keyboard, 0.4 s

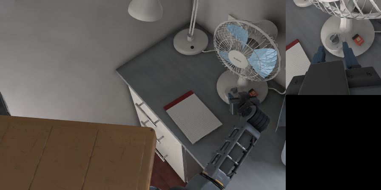R 226 1002 638, -4 61 80, 100 1 4, 46. Camera 1092, -12 82 56, 99 15 0

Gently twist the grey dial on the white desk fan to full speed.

> d1 f21 w37 i4 q9
